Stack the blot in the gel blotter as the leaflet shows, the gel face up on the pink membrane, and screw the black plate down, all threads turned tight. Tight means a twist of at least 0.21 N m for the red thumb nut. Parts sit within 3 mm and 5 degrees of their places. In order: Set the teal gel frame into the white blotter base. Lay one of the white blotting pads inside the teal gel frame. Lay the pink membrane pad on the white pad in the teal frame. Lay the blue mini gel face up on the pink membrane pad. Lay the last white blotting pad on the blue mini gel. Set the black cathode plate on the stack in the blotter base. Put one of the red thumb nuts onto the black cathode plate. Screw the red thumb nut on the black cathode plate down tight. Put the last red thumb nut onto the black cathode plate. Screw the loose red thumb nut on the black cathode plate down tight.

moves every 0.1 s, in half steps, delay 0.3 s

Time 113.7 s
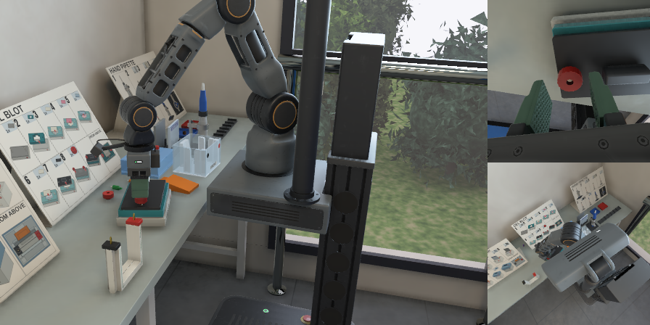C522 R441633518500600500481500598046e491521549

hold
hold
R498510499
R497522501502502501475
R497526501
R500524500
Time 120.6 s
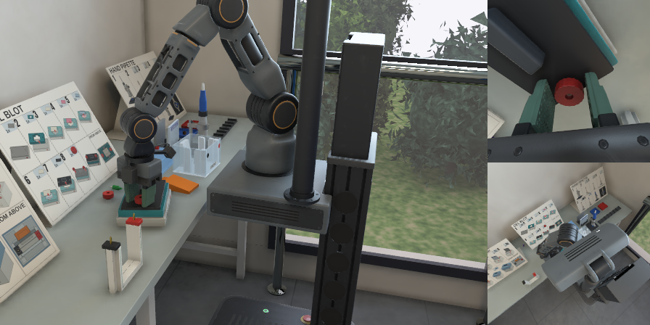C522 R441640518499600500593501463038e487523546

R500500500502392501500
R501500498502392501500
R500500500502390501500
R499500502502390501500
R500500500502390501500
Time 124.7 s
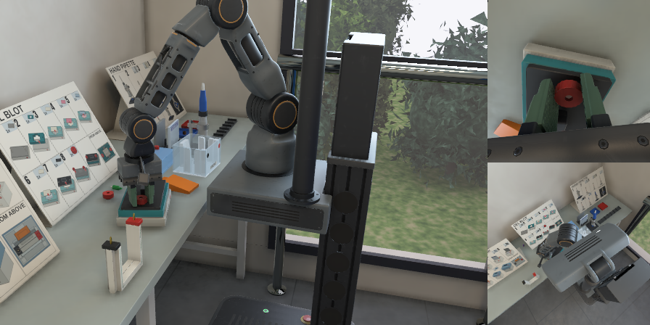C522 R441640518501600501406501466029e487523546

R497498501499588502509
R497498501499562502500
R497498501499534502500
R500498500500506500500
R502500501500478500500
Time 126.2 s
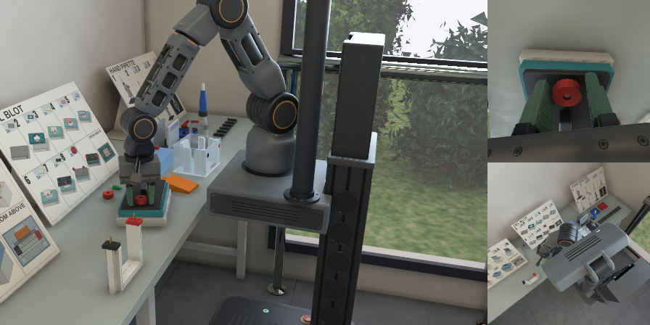C522 R441640518499600500408499462038e487523546

R499500502502390501500
R500500500502390501500
R500500500503390499500
R500500500503390499500
R500500500502392501500
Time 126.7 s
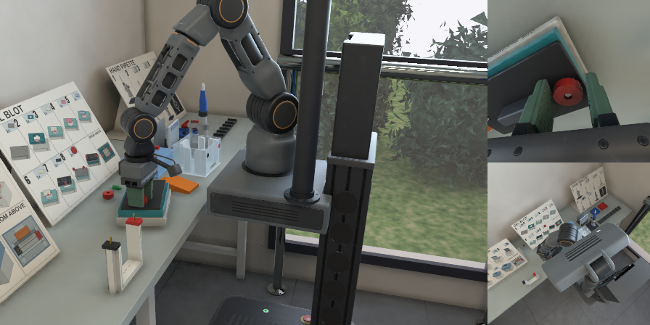C522 R441640518500600500485500401038e487523546

R500498500502392501500
R500498500502390501500
R500500500502390501500
R500500500502392501500
R500500500503392499500
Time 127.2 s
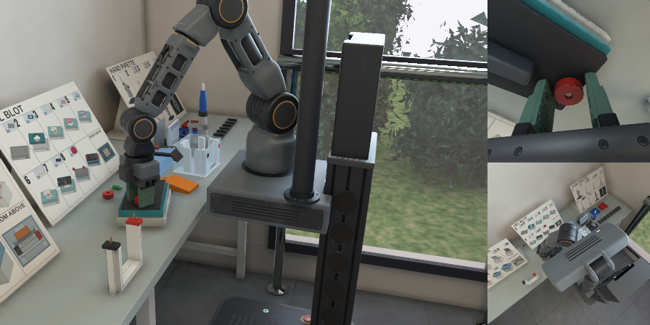C522 R441639518500600500577500436038e487523546

R500500500503390499500
R500500500500390500500
R499500502500390500500
R499500502502390501500
R500500500502390501500
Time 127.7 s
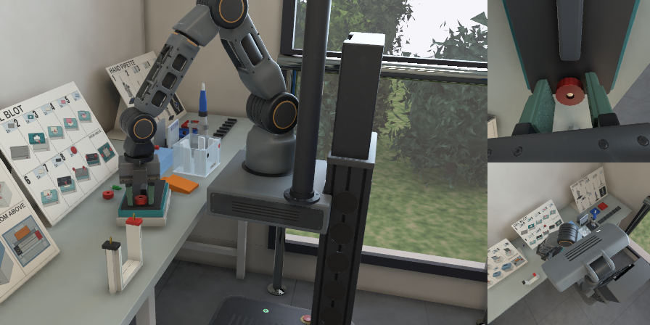C522 R441640518500600501595500532038e487523546

R503500499502390501500
R500500500502396501483
R500500500502412501500
R500500500501436498500
R500500500500466500500
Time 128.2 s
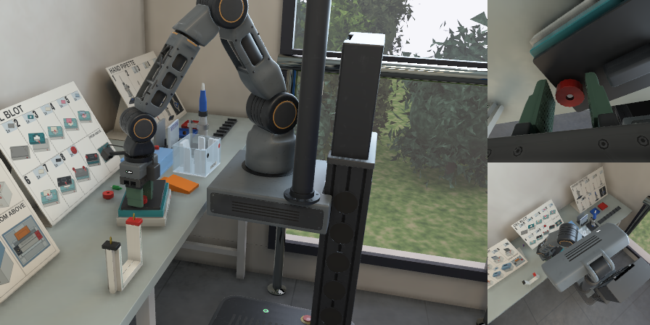C522 R441640518500600500521500598038e487523546

hold
hold
R500500500500524500500
R500500500500550500490
R500500500498578499500
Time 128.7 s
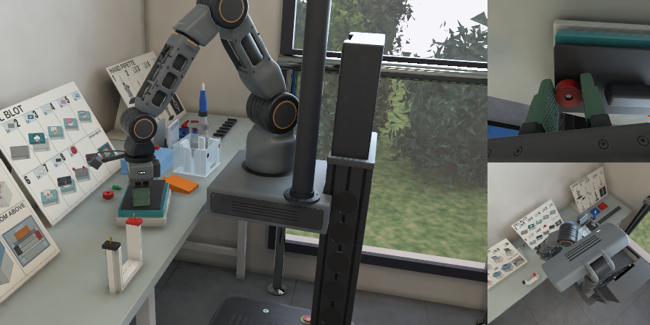C522 R441640518500600500472500596029e487523546

R500500500498598499500
R500500500498606499500
R498498499497610501500
R499498497497610501500
R499498497496610500500
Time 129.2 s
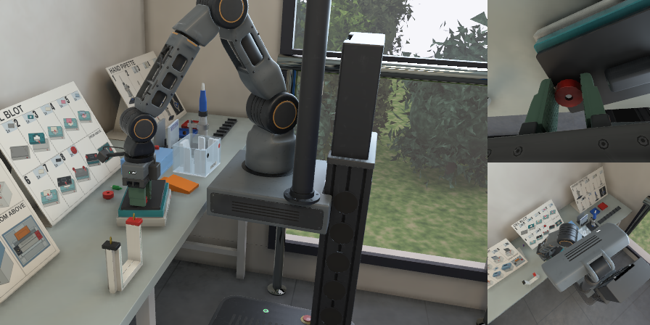C522 R441640518500600501525499597029e487523546

R499498497495612502500
R499498497496610503500
R497498496497610501500
R497498496497610501500
R497498496496610503500
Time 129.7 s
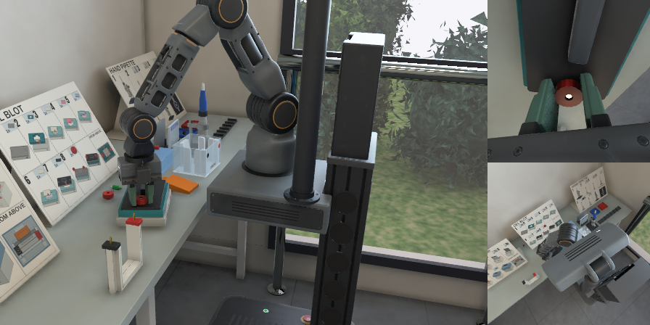C522 R441640518500600501598499518029e487523546

R497498496496610503500
R496498498497610501500
R496498498497610501500
R496498498497610501500
R496498498497610501500
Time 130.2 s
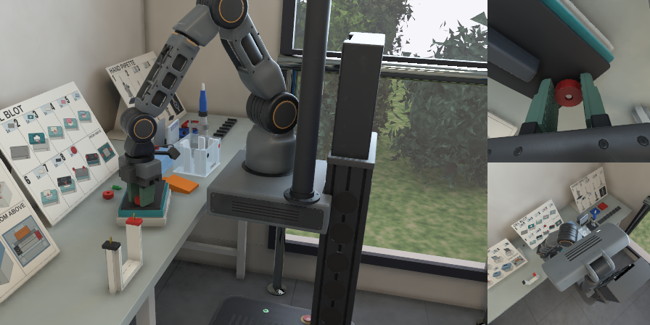C522 R441640518501600501566500425029e487523546

R496498498497610501500
R496498498497608501500
R496498498497610501500
R496498500497610501500
R496498500496610503500
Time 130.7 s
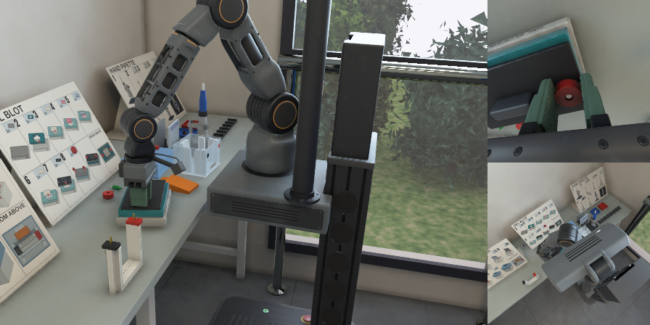C522 R441640518501600501480501402029e487523546

R496498500496610503500
R497498501497610501500
R497498501497610501500
R497498501499608502500
R497498501499606502510
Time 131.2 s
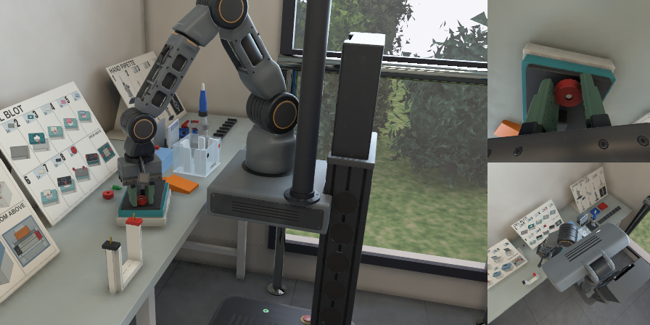C522 R441640518500600501406501466028e487523546

R497498501499588502509
R497498501499562502500
R497498501499534502500
R497498501499508502500
R500498500500478500500
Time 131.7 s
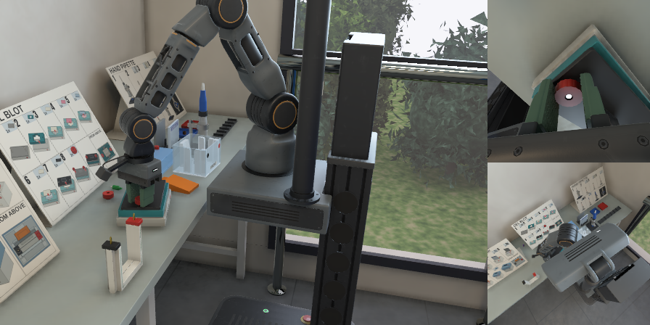C522 R441640518501600500418500558028e487523546

R502500501500452500500
R500500500502424501500
R500500500502402501500
R500500500502392501500
R502500501502390501500
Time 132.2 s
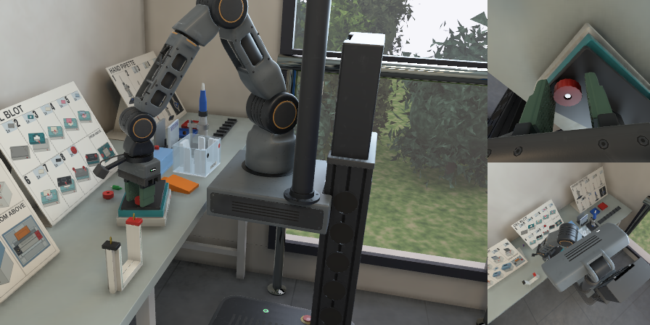C522 R441639518500600500417500556037e487523546

R500500500503390499500
R500500500503392499500
R500500500500392500500
R500500500500390500500
R500500500502390501500
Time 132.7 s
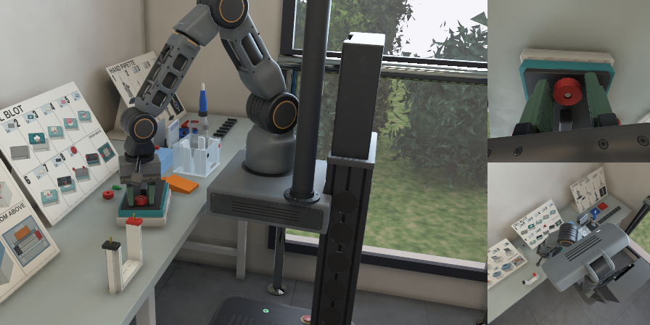C522 R441639518500600501408500461037e487523546

R500500500503390499500
R500500500503392499500
R499500502502394501484
R500500500500412500500
R500498500500436500500
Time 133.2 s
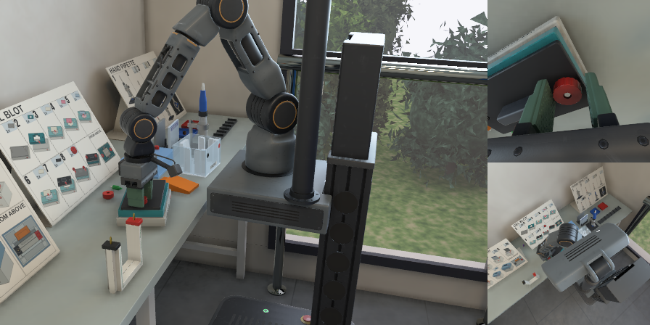C522 R441640518500600500495500400037e487523546

R500500500500466500500
R500500500500494500500
R502500501500520500500
R502500501500540500500
R502500501500564500500
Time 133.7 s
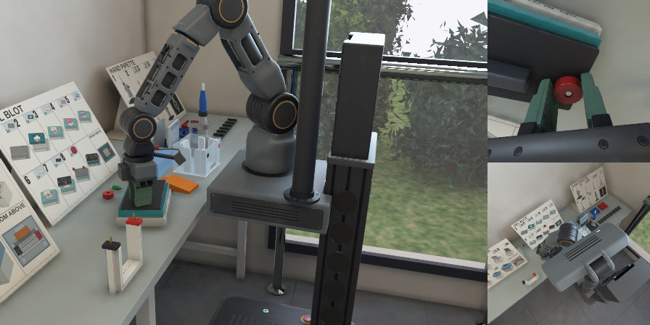C522 R441639518500600500552500415029e487523546

R502500501498584499490
R500500500498594499500
R500500500498594499500
R501500498498594499500
R501500498497592501500
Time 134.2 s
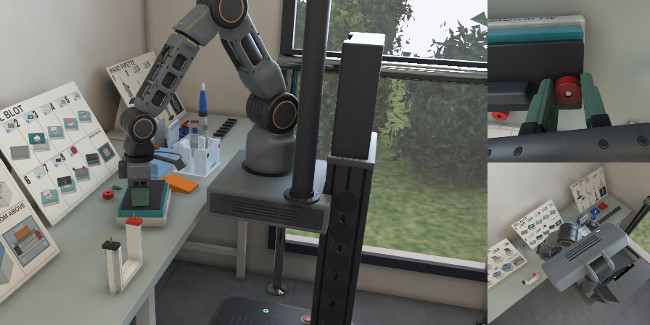C522 R441639518500600500510500400029e487523546

R501500498497574501500
R501500498497554501500
R499500497497530501500
hold
hold
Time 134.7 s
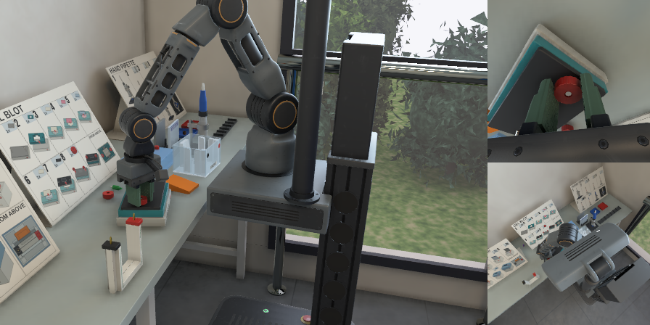C522 R441640518500600501430501428029e487523546

R500500496497514501500
R500500496497532501500
R500500496497548501500
R500500496497558501500
R500500496497564501500
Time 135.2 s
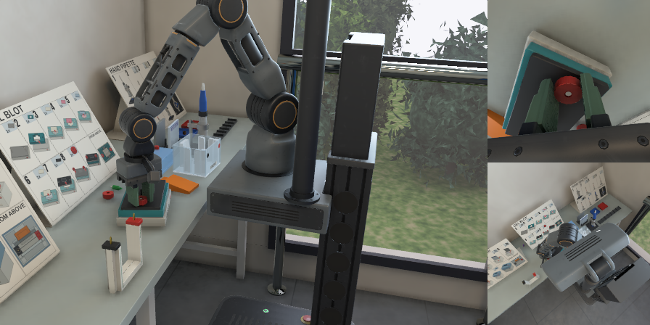C522 R441640519500600501420501441029e487523546

R498500495496564503500
R498500495496564503500
R498500495497564501500
R497500496499554502500
R497500496499542502500
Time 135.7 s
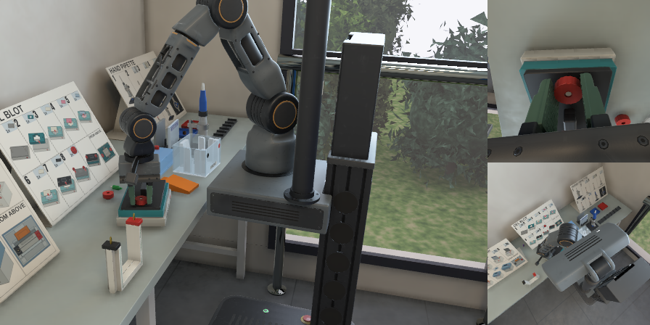C522 R441640519501600501401501486029e487523546

R497500496499524502500
R497500496
hold
hold
R497500496497508501500
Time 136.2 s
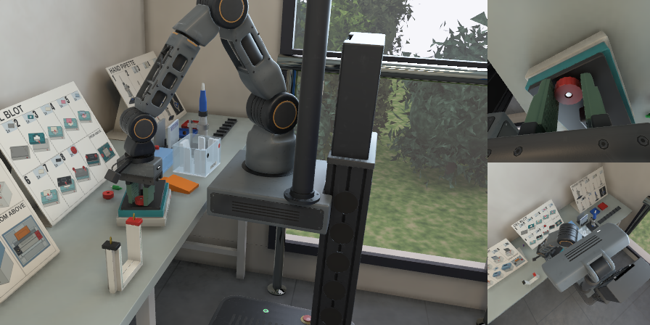C522 R441640518500600501404500528029e487523546

R497500496497514501500
R496500498499516502500
R496500498499514502500
R498500499499510502500
R498500499500508500500
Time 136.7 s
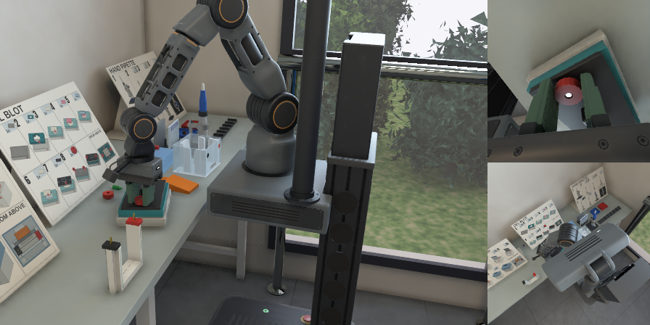C522 R441640518500600500406500534029e487523546

hold
hold
R497500501499508502500
R497500501499514502500
R497500501499518502500
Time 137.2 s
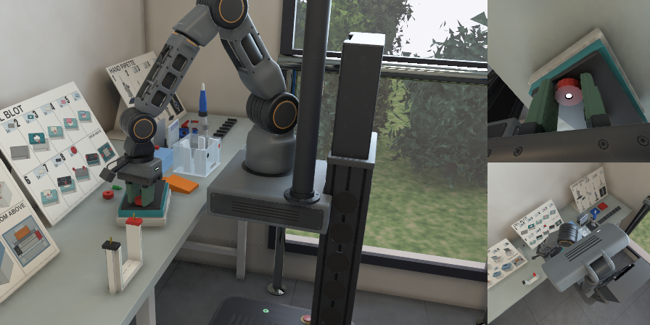C522 R441640518500600501408500540029e487523546

R498500499500516500500
R498500499500512500500
R497500501500508500500
hold
R497500501499502502500
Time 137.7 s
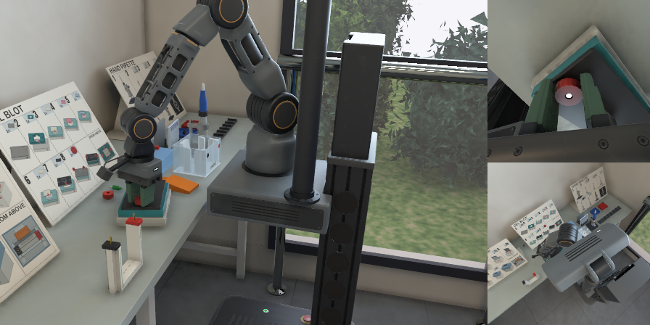C522 R441640518500600500413500550029e487523546

hold
hold
R497500501500500500510
R497500501500500500509
hold
R500500500
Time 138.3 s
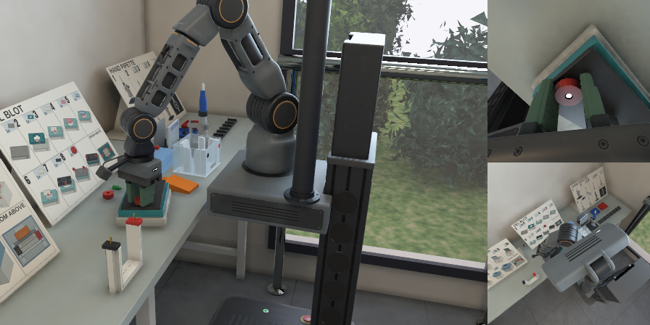C522 R441640518500600500415500552028e487523546

R502500501500498500500
R502500501502482501500
R500500500502460501500
R500500500500434500500
R500500500500416500500
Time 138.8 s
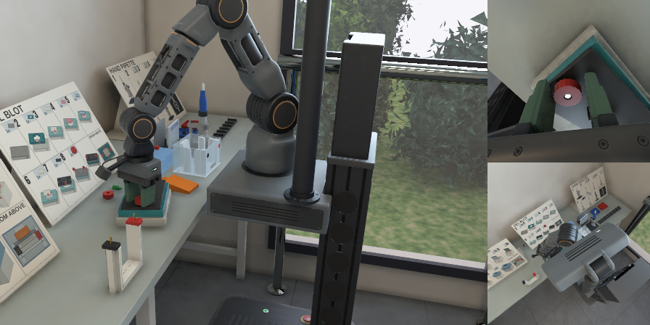C522 R441640518500600500415500552037e487523546

R500500500502410501500
R500498500502408501500
R500500500500408500500
R500500500501408498500
R500500500503406499500
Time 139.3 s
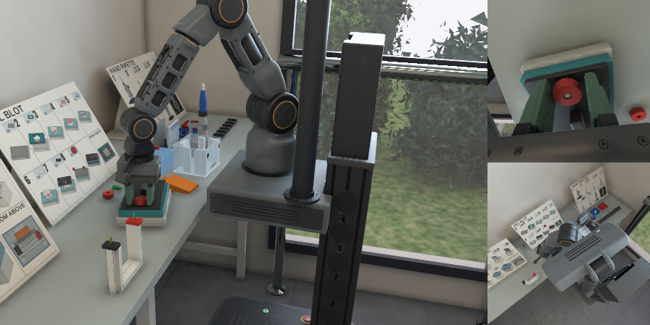C522 R441640518500600500400500492037e487523546

R500500500502406501500
R500500500502408501500
R500500500502410501484
R500500500500428500500
R499500502500448500500
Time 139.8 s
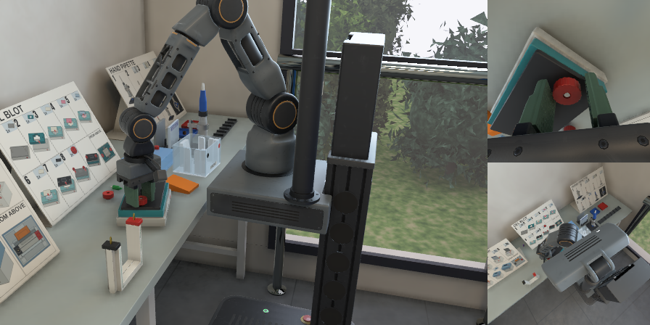C522 R441640518500600500449500414037e487523546

R499500502500472500500
R500500500500490500500
hold
R500500500500498500500
R500500500500498500490
